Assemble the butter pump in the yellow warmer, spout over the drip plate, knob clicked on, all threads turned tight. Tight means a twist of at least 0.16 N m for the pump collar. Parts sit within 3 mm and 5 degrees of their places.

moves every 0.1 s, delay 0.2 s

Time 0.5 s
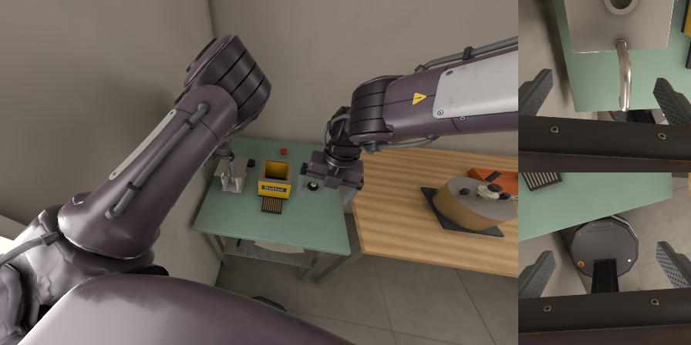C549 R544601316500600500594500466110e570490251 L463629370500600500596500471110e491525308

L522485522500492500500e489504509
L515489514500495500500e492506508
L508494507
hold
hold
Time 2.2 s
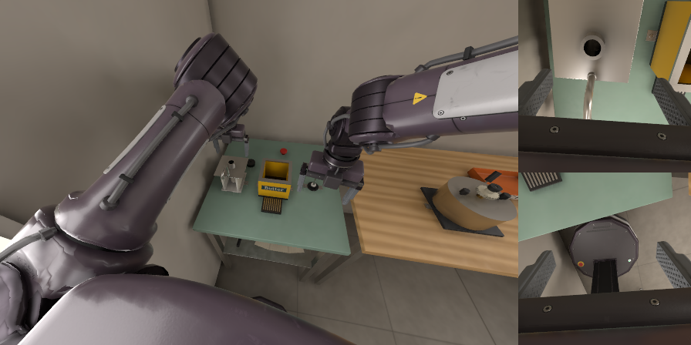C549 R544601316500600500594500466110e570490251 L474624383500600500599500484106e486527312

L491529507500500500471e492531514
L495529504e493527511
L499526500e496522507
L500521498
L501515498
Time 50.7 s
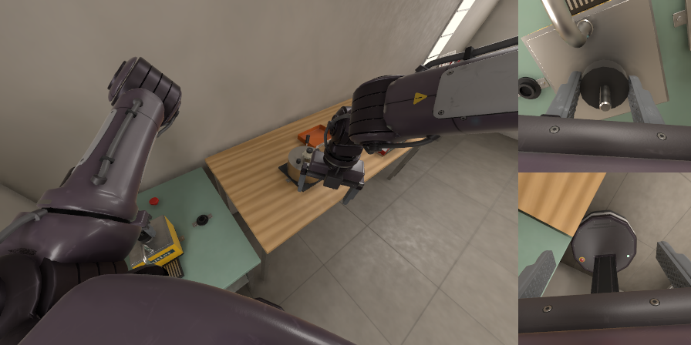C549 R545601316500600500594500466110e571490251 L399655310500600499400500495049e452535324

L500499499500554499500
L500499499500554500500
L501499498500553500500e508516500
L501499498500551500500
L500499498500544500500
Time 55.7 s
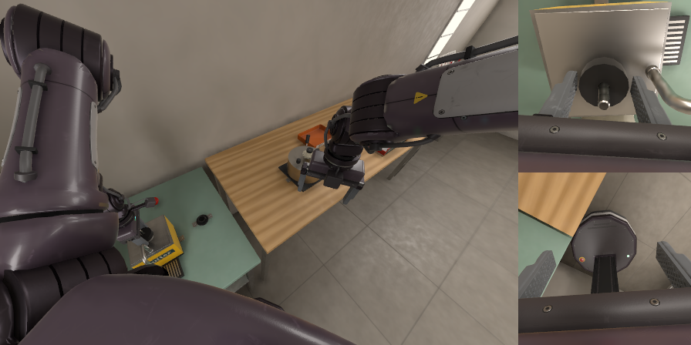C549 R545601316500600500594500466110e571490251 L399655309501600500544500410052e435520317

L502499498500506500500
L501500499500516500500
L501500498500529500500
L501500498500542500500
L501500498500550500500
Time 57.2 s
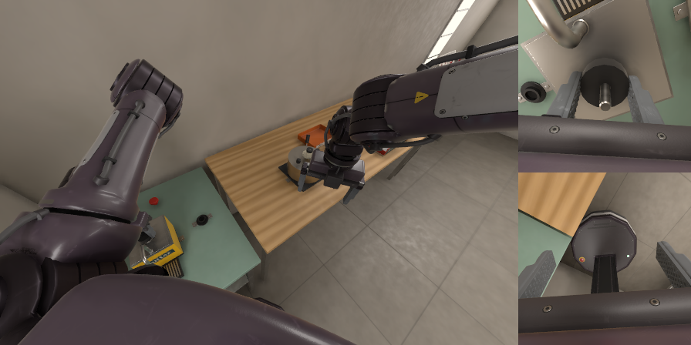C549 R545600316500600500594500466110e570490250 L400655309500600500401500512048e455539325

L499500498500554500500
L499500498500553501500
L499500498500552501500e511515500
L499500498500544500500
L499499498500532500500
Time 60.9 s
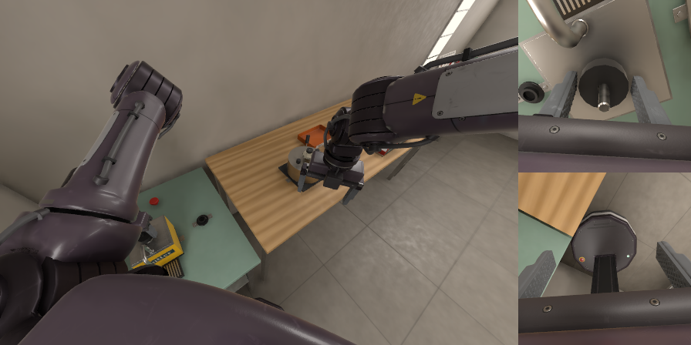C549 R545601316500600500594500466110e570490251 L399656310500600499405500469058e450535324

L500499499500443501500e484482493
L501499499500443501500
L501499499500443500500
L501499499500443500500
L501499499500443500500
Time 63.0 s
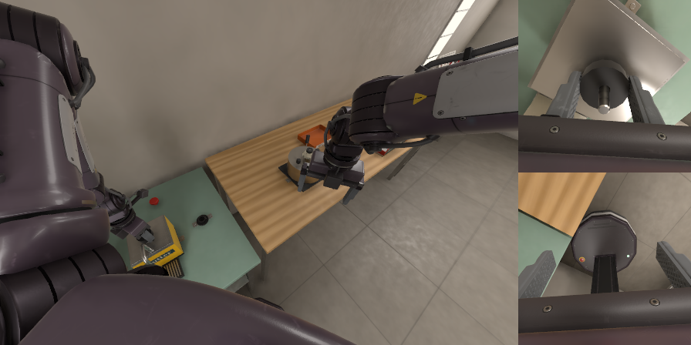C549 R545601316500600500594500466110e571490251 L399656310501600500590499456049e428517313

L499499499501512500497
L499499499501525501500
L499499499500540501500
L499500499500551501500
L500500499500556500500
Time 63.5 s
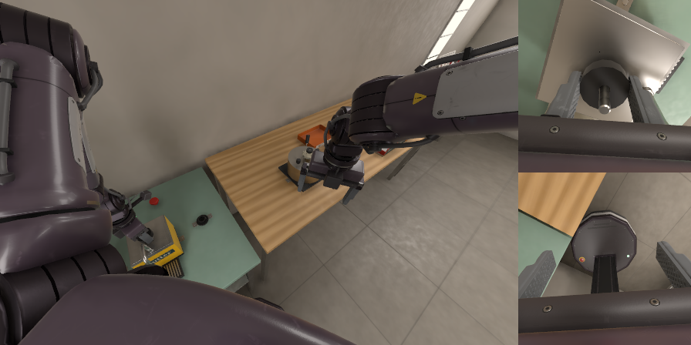C549 R545601316500600500594500466110e571490251 L399656310501600500569500427049e431519316

L499500499500557500500
L499500499501557501500
L499499499501558501500
L499499499500558500500
L499499499500557500500e517516507
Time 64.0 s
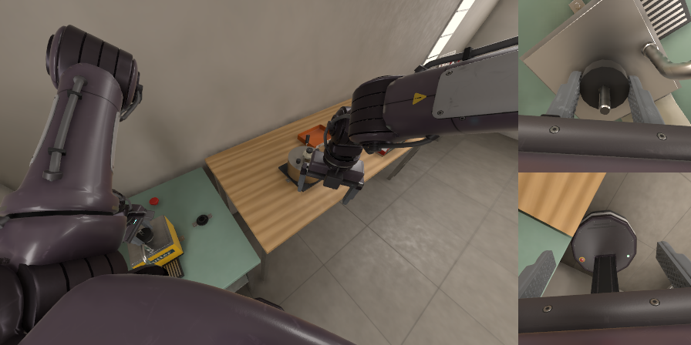C549 R545601316500600500594500466110e570490251 L399656310501600500470500405049e442527322

L499499499501557500500
L499499499501557501500
L499499499501557501500
L500499499500555500500
L500499499500548500500e511514502
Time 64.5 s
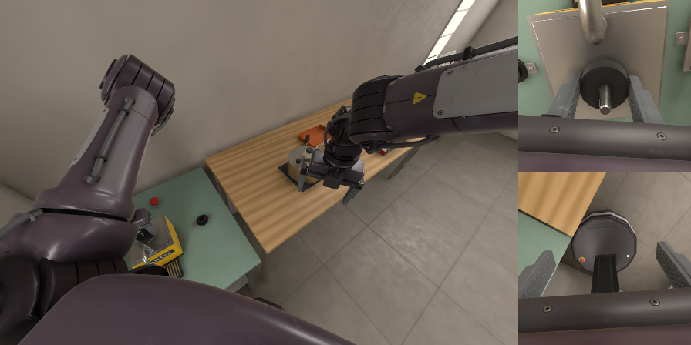C549 R545601316500600500594500466110e570490251 L399657310500600500402500481049e451537325

L500499499500539500500
L500499499500532500500
L500499499500527500500
L499499499500526500500
L499499499500525500500
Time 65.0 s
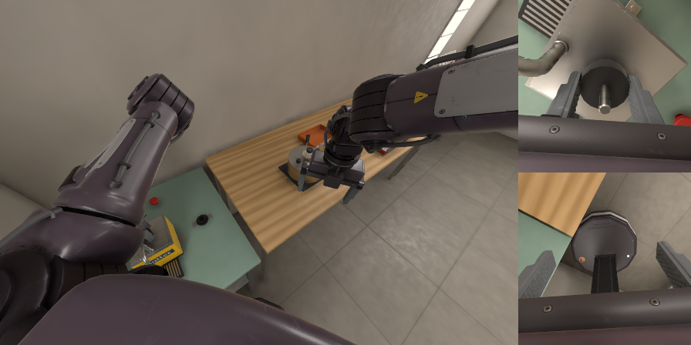C549 R545600316500600500594500466110e570490251 L399656310500600499413500550048e456543326

L499499498500523500500
L499499499500519500500
L499499499501512500500
hold
hold
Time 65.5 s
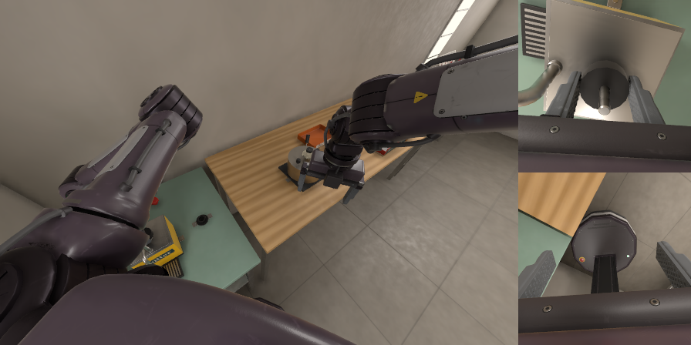C549 R545600316500600500594500466110e570490251 L399656310500600500436500577049e458547326

L499499499500502500500
L499499499500508501500
L499499499500514501500
L500499500500519500505
L500499500500521500500
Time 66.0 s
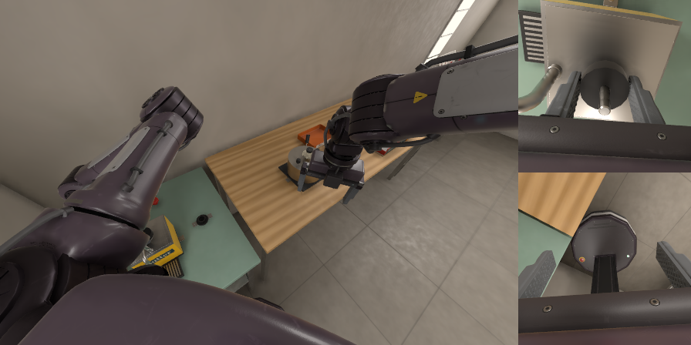C549 R545600316500600500594500466110e570490251 L399656310500600500445500583050e459548326

L499500499500521500500e503505500
L498500499500521500500
L500499499500520500500
L500499500500516500500
L500499500500510500500
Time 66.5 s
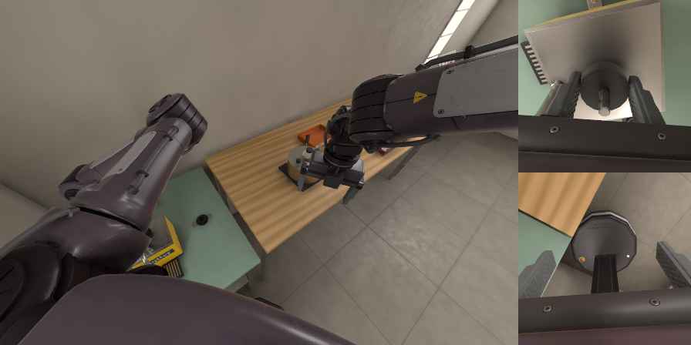C549 R544600316500600500594500466110e570490251 L399656310500600500476500597049e460550326

hold
hold
hold
L501499499500501500517
hold
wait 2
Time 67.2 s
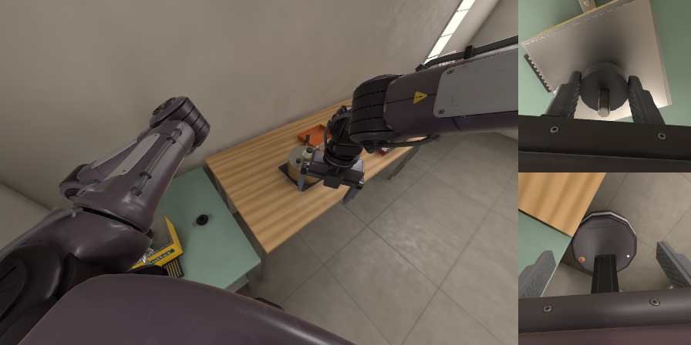C549 R545600316500600500594500466110e570490251 L399656310500600499486501599049e461552326

hold
hold
L501495498
L501486499
L500474500501501500500
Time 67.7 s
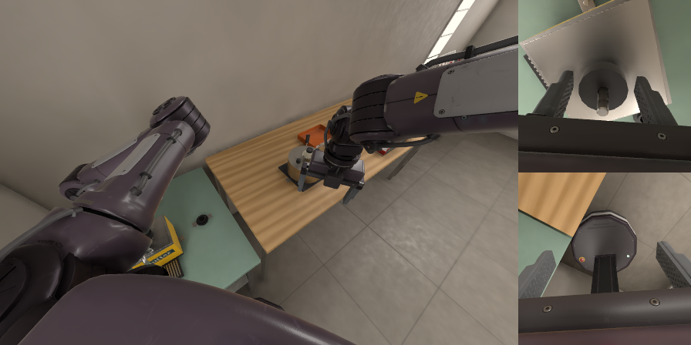C549 R545600316500600500594500466110e570490251 L399656310500600499487501599066e462551326

L499464501500502501500
L496465508500503501500
L491474519500504502500
L484489530500506503500e499495500
L479503539500508503500e491501502
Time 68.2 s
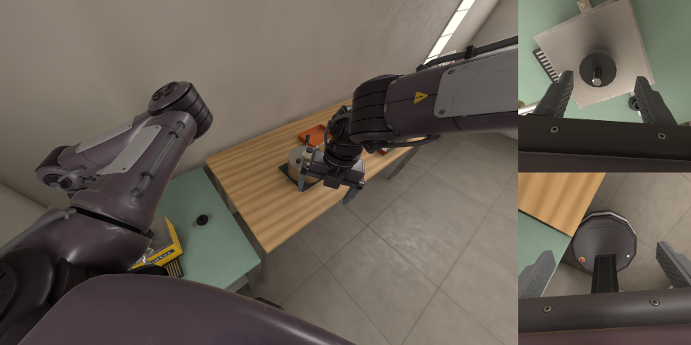C549 R545600316500600500594500466110e570490251 L397640315498600500491500600066e465543325

L477514542500509504500
L478520542500510505500
L480524541501511505500
L480526539501512505500
L481528537501512505500
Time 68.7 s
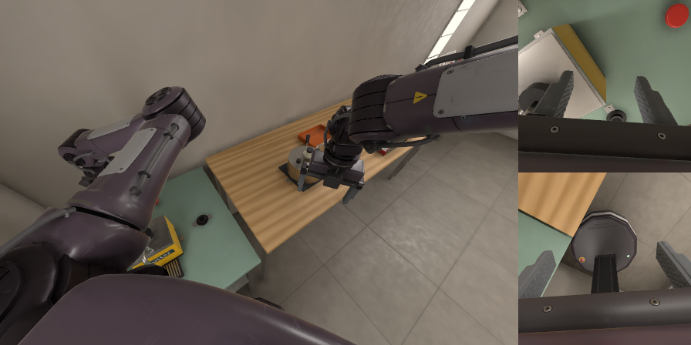C549 R545600316500600500594500466110e571490250 L385648337491600500509501600066e459549326

L481531536502512505500
L482534535502511505500
L483536534502510505500
L485536530502509504500
L488536523502507503500
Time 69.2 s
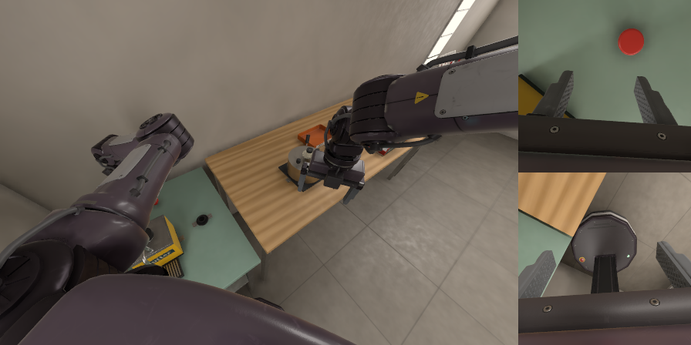C549 R545600316500600500594500466110e571490250 L375666358482598505530501595066e447564326

L492532514502505502500e474522492
L497524506e483516492
L499513500501501501500e491511495
L501505498
hold
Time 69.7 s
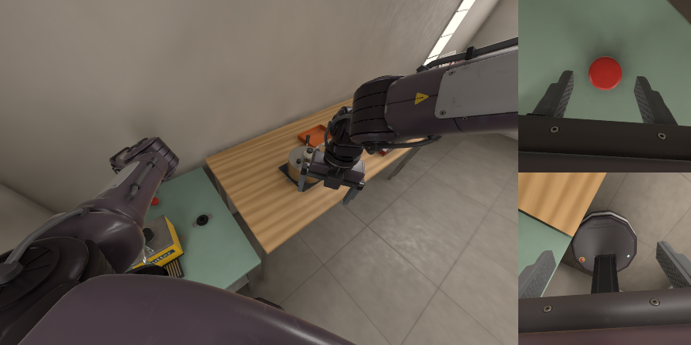C549 R545601316500600500594500466110e571490250 L371682365480598508538500593066e438575322

hold
hold
L499505499
L497510500
L497513500
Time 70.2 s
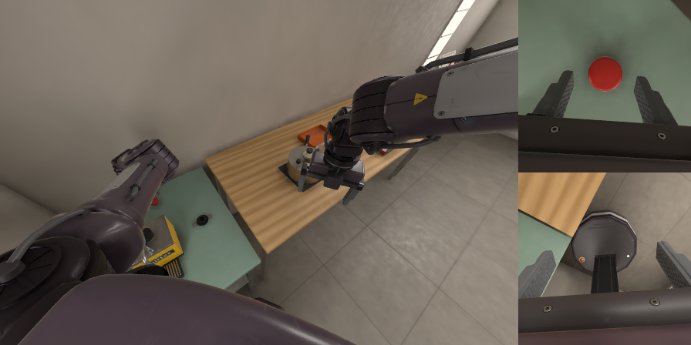C549 R545601316500600500594500466110e571490251 L371683366480598508538500593066e437576322

L499513500
L501511498
L502508498
L501503499
hold
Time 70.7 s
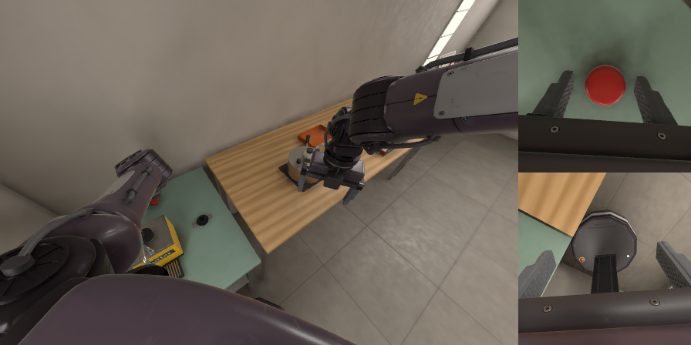C549 R545601316500600500594500466110e571490251 L370690366480598508538500593066e432581319

hold
L501499498
L501499498500500500460
L501498498500500500460
L501498498500500500460
hold
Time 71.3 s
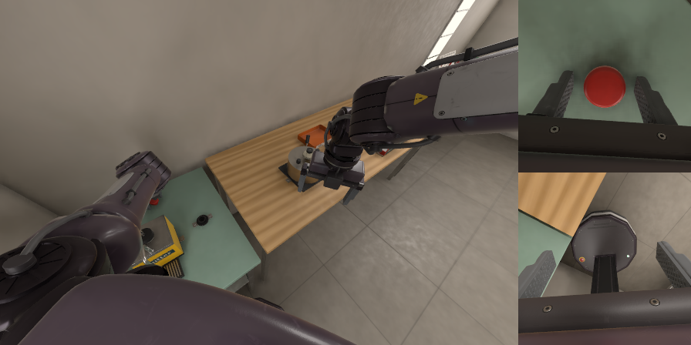C549 R545601316500600500594500466110e571490251 L370691366480598508538500593066e431581318

hold
L501498498500500500460
L501498498500500500460
hold
L501497498
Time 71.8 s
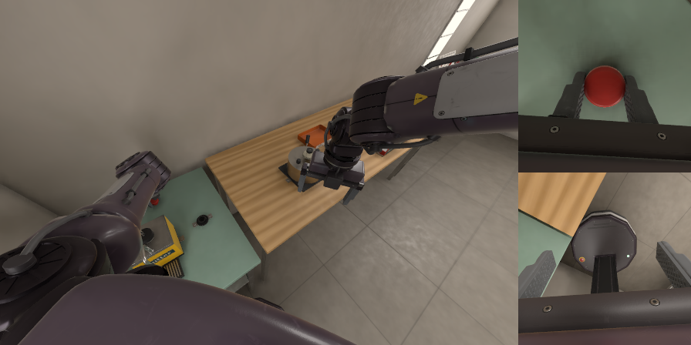C549 R545601316500600500594500466110e571490251 L370691366480598508538501593039e431581318

L501489498
L503479496
L507469488
L512462479
L515459472e539472511
L517459467e536473508
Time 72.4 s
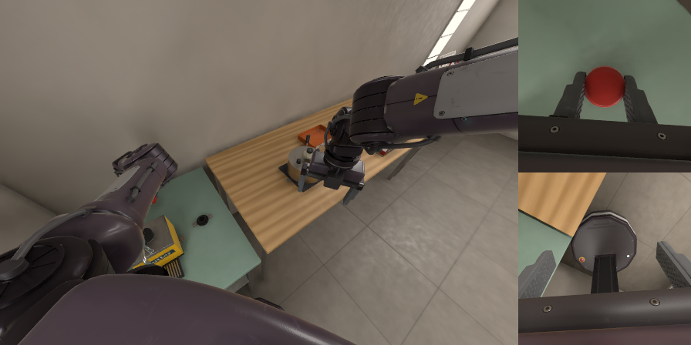C549 R545601316500600500594500466110e571490250 L371683364480598508538500593039e439576322

L518462464e534476504
L518464463
L519466461
L520467460
L521468460
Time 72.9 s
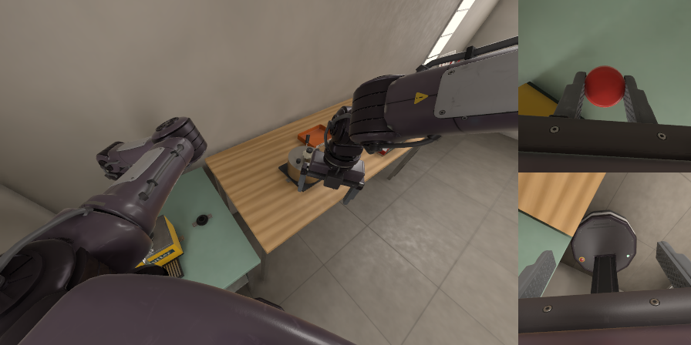C549 R545601316500600500594500466110e570490251 L379661347479598508538500593039e459561326

L521469459
Re499502504 L521471458e523483493
L521473458e520483493
L520477460
L519483463
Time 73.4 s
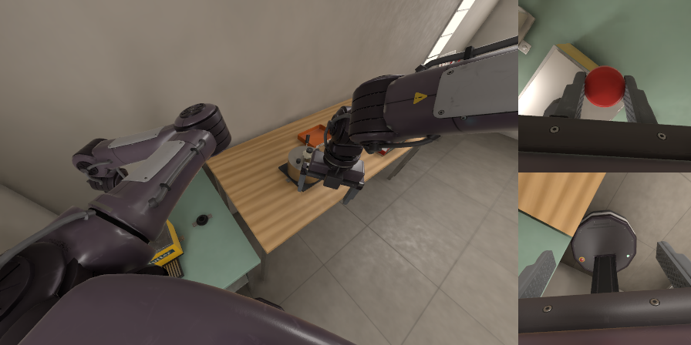C549 R545601316500600500594500466110e570490251 L392643324479597508538500593039e476550322

L514494473
L507503484
L503504493
hold
L500500498
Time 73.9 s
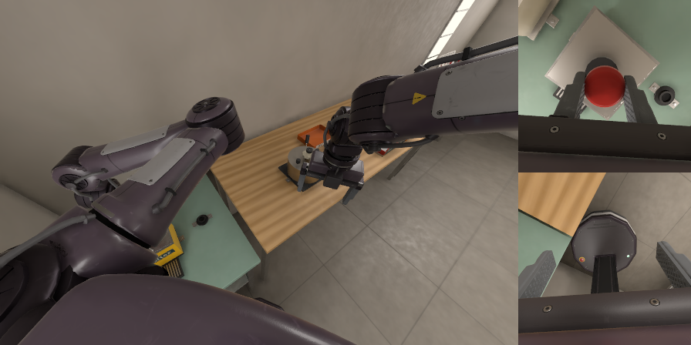C549 R544601316500600500594500466110e570490251 L399638310480598508538500593039e481550320

hold
hold
L502502498
L503505498
L502507499
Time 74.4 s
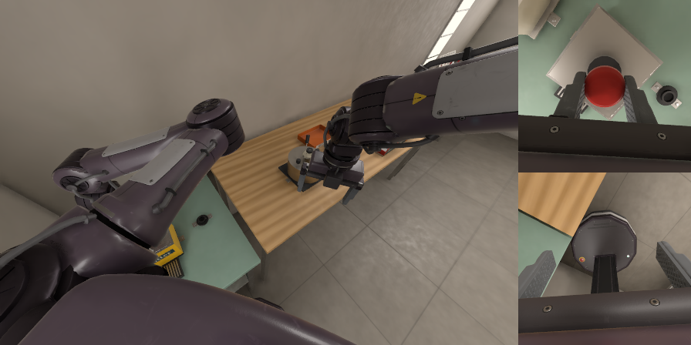C549 R545601316500600500594500466110e570490251 L399639310480598508538501593039e481550320

L501507499
L500506499
L500506498
hold
hold
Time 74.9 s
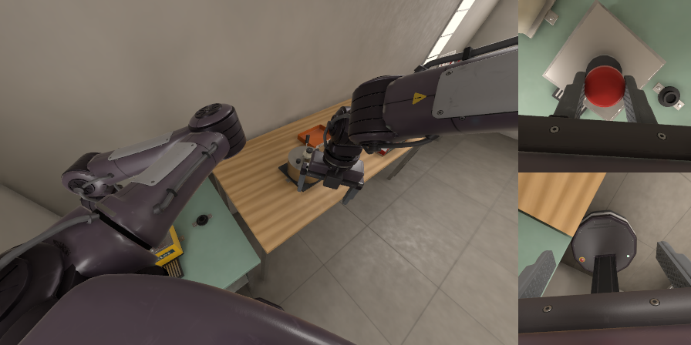C549 R545601316500600500594500466110e570490251 L399643310480598508538501593039e481553320

hold
L501502499
L501506499
L500508499
L500508498
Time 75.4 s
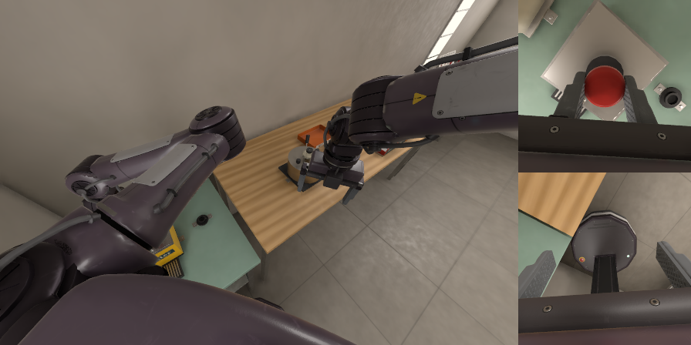C549 R545601316500600500594500466110e570490251 L399645310480598508538500593039e481554320

L501511498
L501514499
hold
hold
hold
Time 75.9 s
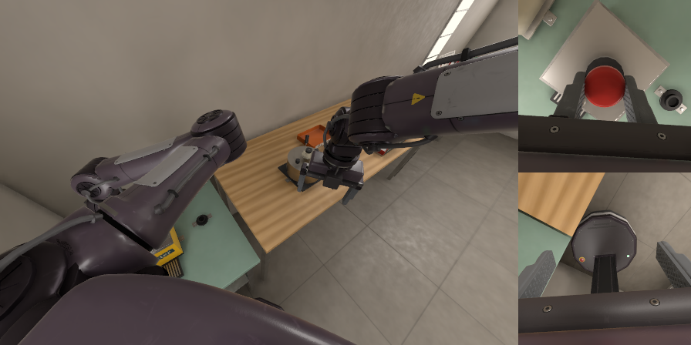C548 R544601317500600500594500466110e569490252 L398646311478597509538500593039e481555321

hold
L501510499499500498527
L501507498
L500504498
L500501498
L501500498
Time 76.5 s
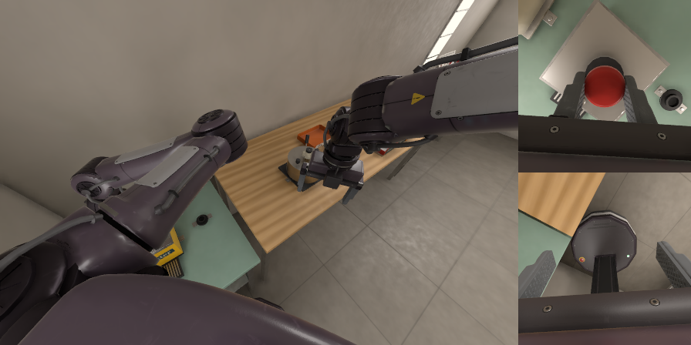C548 R544601316500600500594500466110e570490252 L399645310478597508538501593039e482555320

L501499498
L501492498e499491501
L502482497
L503469496
L504461494
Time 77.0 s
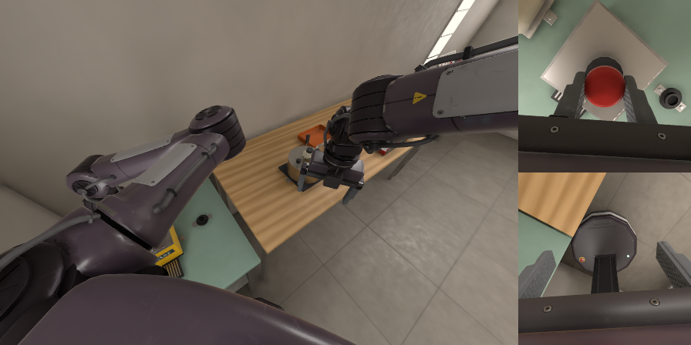C549 R545601316500600500594500466110e570490251 L399642310480598508538501593047e482551320

L507461489
L509466486
L508475487
L506484490
L503493494
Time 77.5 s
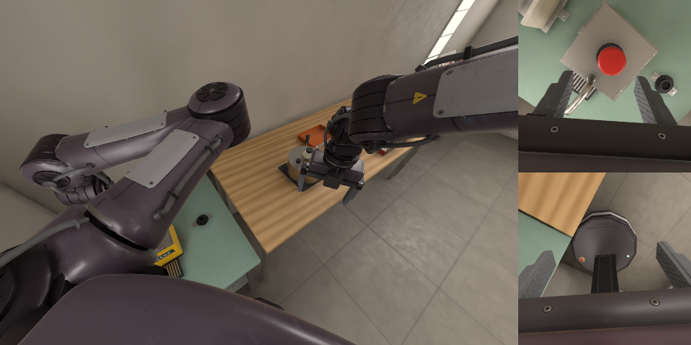C549 R544601316500600500594500466110e570490251 L403623305479598508538501593066e486540317

L501498497
hold
hold
hold
hold
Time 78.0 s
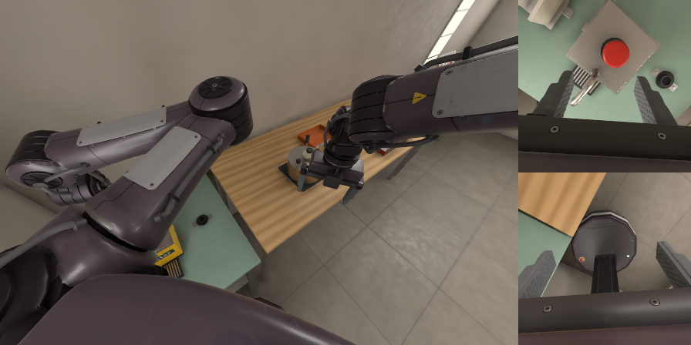C549 R545601316500600500594500466110e570490251 L403622304480598508538501593066e486539316

hold
hold
hold
hold
hold
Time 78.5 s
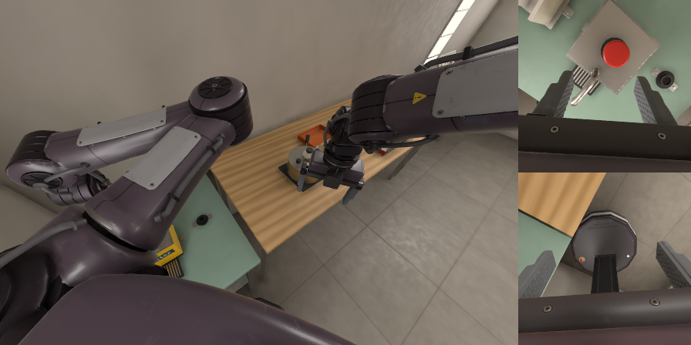C549 R544601316500600500594500466110e570490251 L403622304480598507538501593066e486539316

hold
hold
hold
hold
hold
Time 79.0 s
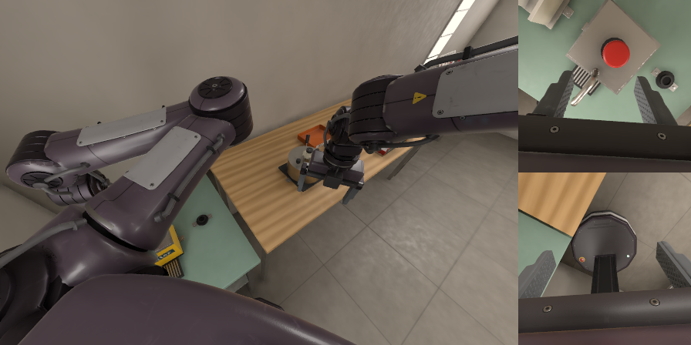C549 R544601316500600500594500466110e570490251 L403622304480598507538501593066e486539316

done
